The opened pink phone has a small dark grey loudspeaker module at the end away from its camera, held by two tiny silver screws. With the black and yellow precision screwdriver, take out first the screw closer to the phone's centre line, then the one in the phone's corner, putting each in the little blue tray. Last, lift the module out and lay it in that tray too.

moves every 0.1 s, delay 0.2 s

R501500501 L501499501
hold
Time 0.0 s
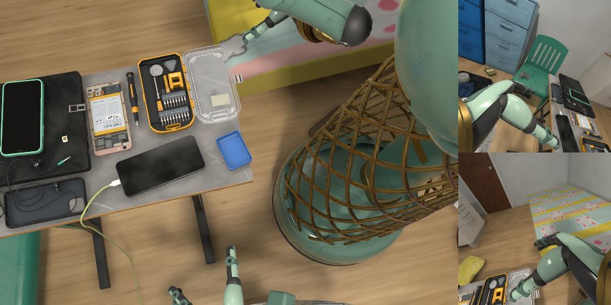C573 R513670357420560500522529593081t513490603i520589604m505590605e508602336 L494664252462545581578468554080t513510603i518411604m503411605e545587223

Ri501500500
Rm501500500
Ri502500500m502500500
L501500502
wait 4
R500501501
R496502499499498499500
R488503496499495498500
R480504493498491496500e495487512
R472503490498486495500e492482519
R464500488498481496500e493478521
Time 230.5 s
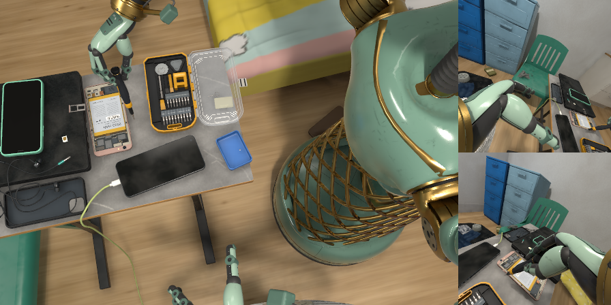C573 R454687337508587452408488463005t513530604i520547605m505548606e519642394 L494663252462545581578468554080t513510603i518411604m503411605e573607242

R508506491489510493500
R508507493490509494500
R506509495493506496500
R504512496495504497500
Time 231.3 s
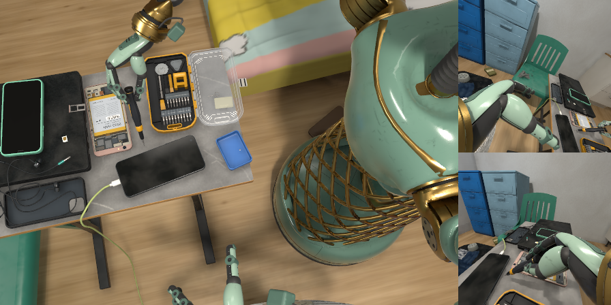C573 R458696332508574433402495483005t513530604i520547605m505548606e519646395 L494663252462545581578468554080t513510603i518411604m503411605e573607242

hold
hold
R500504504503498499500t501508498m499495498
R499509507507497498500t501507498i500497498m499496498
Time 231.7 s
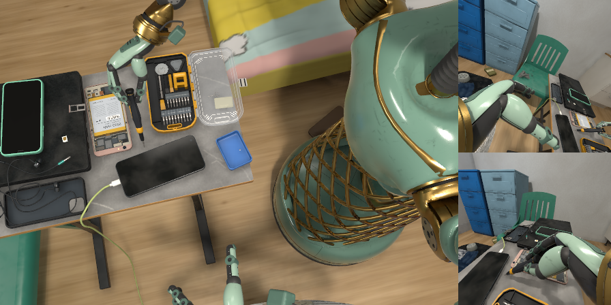C573 R458696332507574433401495484005t513530604i520547605m505548606e519646395 L494663252462545581578468554080t513510603i518411604m503411605e573607242

R498512508511497498500t500506498
R498513508513498500500t500504499i500499500m500497499e493495490
R499512506514499502500t500503499m501498499
R500511505515500503500
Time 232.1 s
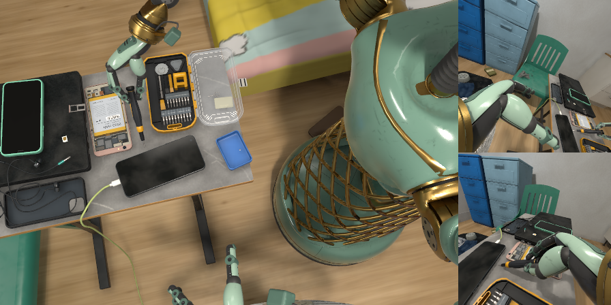C573 R457702336512582444402500479005t513530604i521547605m504548606e517645393 L494663252462545581578468554080t513510603i518411604m503411605e573607242

R501510503515500503500
R502509501515500503500i499499499
R501508501514500503500
R501507501512500503500
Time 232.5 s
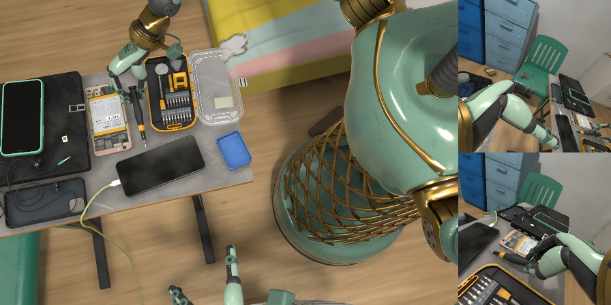C573 R456707338508593464402500479008t513528605i520548605m506550606e514636383 L494663252462545581578468554080t513510603i518411604m503411605e573607242

R501507501510500502500
R501506501507500502500
R501506500505500502500
R501506500505500501500
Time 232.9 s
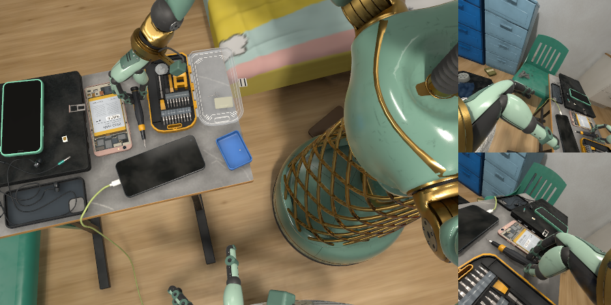C573 R456710339505598478402500479008t513528605i520548605m506550606e512630371 L494664252462545581578468554080t513510603i518411604m503411605e573607242

R501506500505500501500
R501505500505500501500
hold
hold
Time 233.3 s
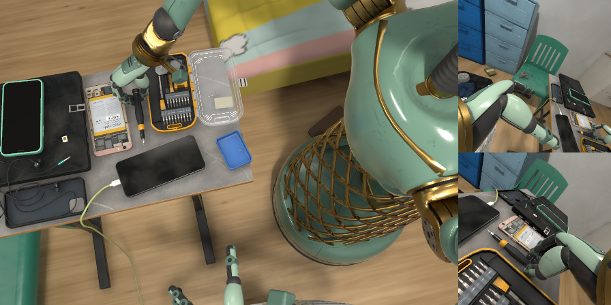C573 R456712339503599486402500479008t513528605i520548605m506549606e511629364 L494663252462545581578468554080t513510603i518411604m503411605e573607242

hold
R501502501
Rt500504499i500499500
Rt500501500i500499500m500499500
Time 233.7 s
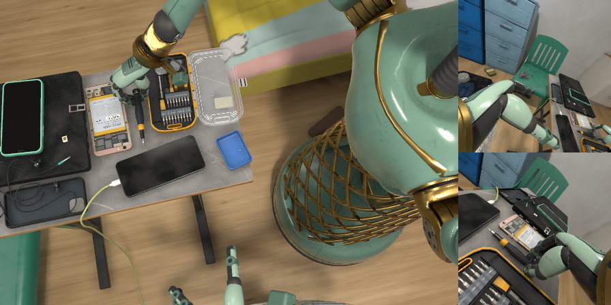C573 R456712339503599486402500479008t513528605i520548605m506549606e511629364 L494663252462545581578468554080t513510603i518411604m503411605e572607242

R501501501t500499500i500501500m500501500
Rt500498500i500502500m500502500
Rt500497500i500503500m500503500
hold
